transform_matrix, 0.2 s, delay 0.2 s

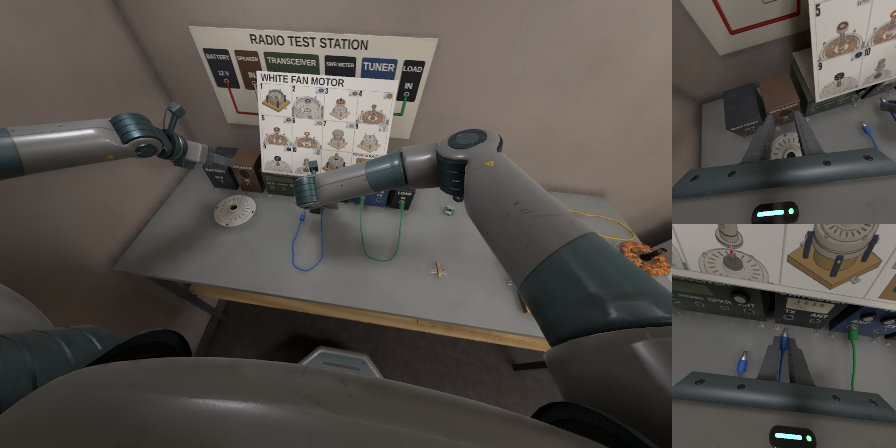R 649 138 51, 58 0 -82, 0 -100 0, 15. L 650 458 200, 65 -11 -75, -18 -98 0, 37. Base. Camera 128 15 663, 58 9 -81, 15 -99 0
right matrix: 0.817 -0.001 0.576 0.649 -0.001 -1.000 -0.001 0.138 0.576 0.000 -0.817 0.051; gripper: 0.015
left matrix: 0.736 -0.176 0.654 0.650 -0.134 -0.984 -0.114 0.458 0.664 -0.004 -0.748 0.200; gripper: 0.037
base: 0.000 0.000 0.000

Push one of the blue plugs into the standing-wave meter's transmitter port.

right matrix: 0.840 -0.001 0.542 0.660 -0.002 -1.000 0.001 0.137 0.542 -0.002 -0.840 0.051; gripper: 0.000
left matrix: 0.736 -0.176 0.654 0.650 -0.135 -0.984 -0.113 0.457 0.664 -0.005 -0.748 0.200
